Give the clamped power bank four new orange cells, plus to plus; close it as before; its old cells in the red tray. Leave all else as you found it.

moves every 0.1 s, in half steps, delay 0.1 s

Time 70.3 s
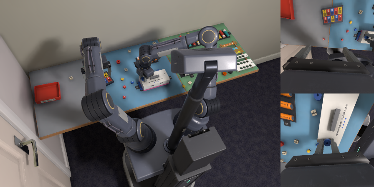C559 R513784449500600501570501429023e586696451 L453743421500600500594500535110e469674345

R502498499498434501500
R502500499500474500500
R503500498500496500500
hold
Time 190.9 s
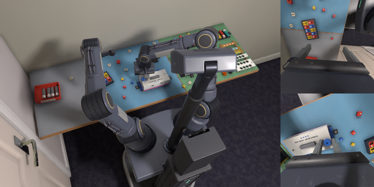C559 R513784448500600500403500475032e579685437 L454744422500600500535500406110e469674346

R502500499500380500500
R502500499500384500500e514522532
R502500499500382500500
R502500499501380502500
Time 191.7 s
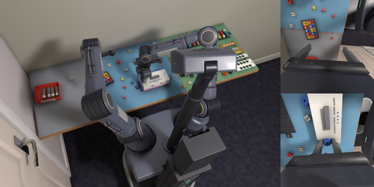C559 R513784448500600500545500411032e585694450 L454744422500600500535500406110e469674346

R502500499500384500500e509532528
R502498499501380502500
R502498499501380502500
R500500497500384500500e506534528
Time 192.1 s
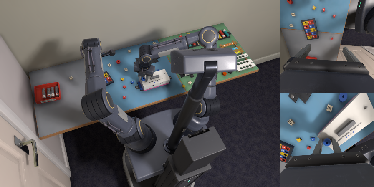C559 R513784448500600500598500478032e587700455 L454744422500600500535500406110e469674346

R502500499500382500500
R502500499500382500500
R502500499500380500500e504538525
R502498499500388500478
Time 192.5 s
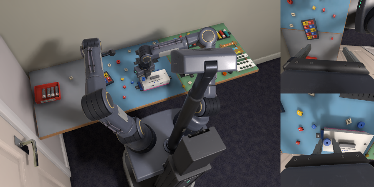C559 R513784448500600500579500561032e588707461 L454744422500600500535500406110e469674346

R502498499500430500500
R500500497500474500500
hold
R502498499
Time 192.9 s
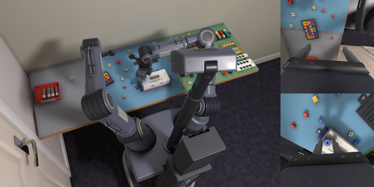C559 R513784448500600500546500589027e588712464 L454744422500600500535500406110e469674346

hold
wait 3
R500498497500550500500
R500498497501600502500e498474484
R500498497501616502500
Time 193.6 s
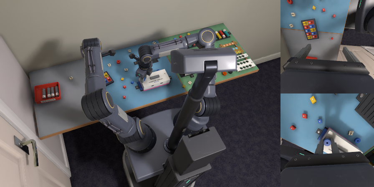C559 R513784448500600500567500574023e588709462 L454744422500600500535500406110e469674346

R502498499500618500500
R502498499500620500500
R502498499500620500500e495470476
R502498499500616500500
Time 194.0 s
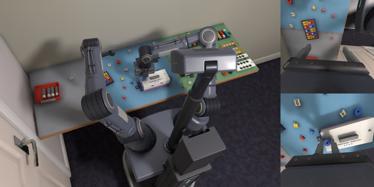C559 R513784448500600500600500506023e587703458 L454744422500600500535500406110e469674346

R502498499500616500500
R502498499500620500500
R502498499500618500500e491474474
R503498498500616500500
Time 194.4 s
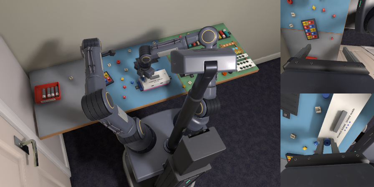C559 R513784448500600500568500426023e586696452 L454744422500600500535500406110e469674346

R503498498500620500500
R503498498500620500500
R503498498500618500500e486480475
R503498498500618500500
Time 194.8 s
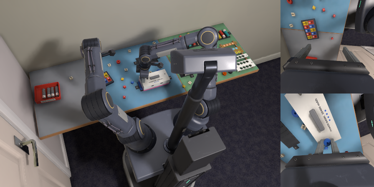C559 R513784448500600500487500401023e583691446 L454744422500600500535500406110e469675346

R503498498500616500500
R503498498499620498500
R502498496500618500500
R502498496500620500500e486486475
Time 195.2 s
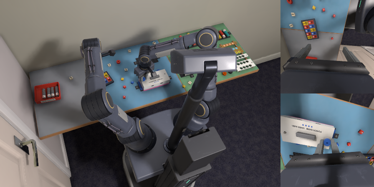C559 R513784448500600500415500447023e580686440 L454744422500600500535500406110e469674346

R502498496500620500500
R502498496500618500500
R502498496500616500500
R502498496500618500500
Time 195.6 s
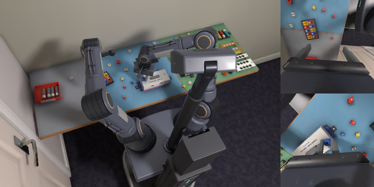C559 R513784448500600500406500533023e577683434 L454744422500600500535500406110e469675346

R502498496498616501500
R500498497500618500500
R500498497500608500510e486492478
R500498497500570500509
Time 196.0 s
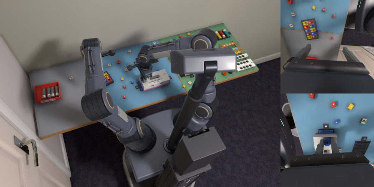C559 R513785448500600500466500594023e573680427 L454744422500600500535500406110e469675346

hold
hold
hold
R503500500500500500500
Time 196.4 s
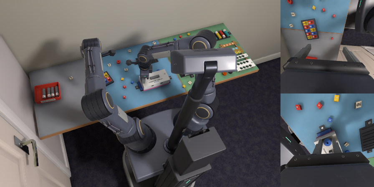C559 R513784448500600500496500600032e572679425 L454744422500600500535500406110e469674346

hold
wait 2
R503498498500452500500
R503498498500402500500
R502500499501386502500
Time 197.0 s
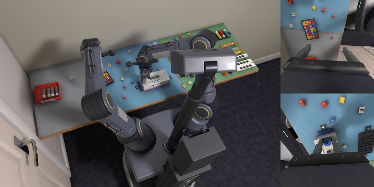C559 R513784448500600500473500596032e572680426 L454744422500600500535500406110e469674346

R502500499501382502500
R502498499500382500500
R502498499499384498500e516516535
R502500499500382500500
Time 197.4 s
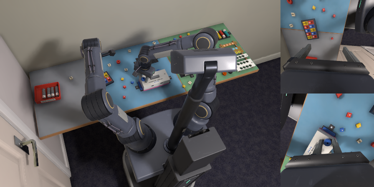C559 R513784448500600500409500541032e576682432 L454744422500600500535500406110e469674346

R502500499500382500500
R502500499500384500500
R502498499500386500500
R502498499500384500500e515522534
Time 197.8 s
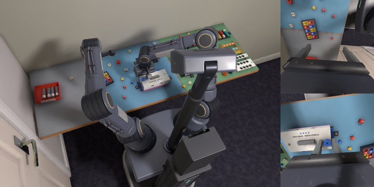C559 R513785448500600500410500457032e580685438 L454744422500600500535500406110e469674346

R502500499500382500500
R502500499500386500500
R502498499500386500500
R502498499500386500500
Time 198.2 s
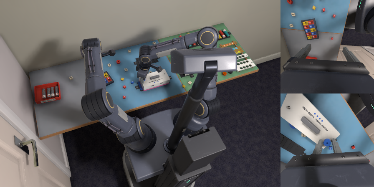C559 R513784448500600500475500403032e583690445 L454744422500600500535500406110e469674346

R502500499500382500500e511530532
R502500499500384500500
R502500499500384500500
R500498497501382502500
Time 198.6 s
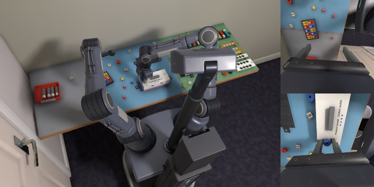C559 R513785448500600500559500419032e585695451 L454744422500600500535500406110e469674346

R502498499501386502500e509532528
R502500499500384500500
R502500499500382500500
R502498499500384500500
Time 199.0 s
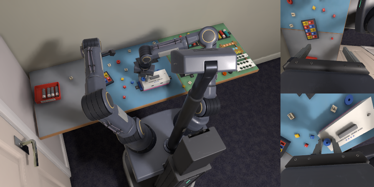C559 R513785448500600500600500493032e587702457 L454744422500600500535500406110e469674346

R502498499500392500478e504534525
R502500499501434502500
R502500499501476502500
hold
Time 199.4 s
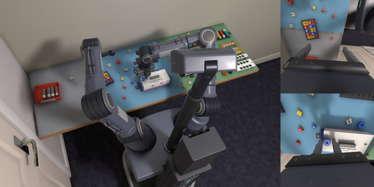C559 R513785448500600500585500553028e588708461 L454744422500600500535500406110e469674346

hold
hold
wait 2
R502498499500548500500
R502498499500598500500
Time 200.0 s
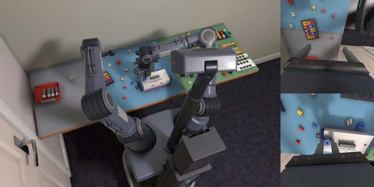C559 R513785448499600500587501550023e589708461 L454744422500600500535500406110e469674346

R502498499500616500500e493470478
R502498499499614498500
R502498499499616498500
R502498499500616500500
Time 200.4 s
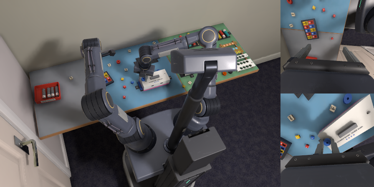C559 R513785448500600500595500468023e587701457 L454744422500600500535500406110e469674346

R503498498500616500500e492474476
R503498498500618500500
R503498498500614500500
R503498498500614500500
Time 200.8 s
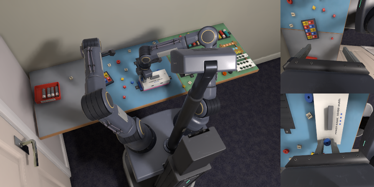C559 R513785448500600500536500407023e585695451 L454744422500600500535500406110e469674346

R503498498500616500500
R503498498498616501500
R503498498498616501500e492482476
R503498498500616500500
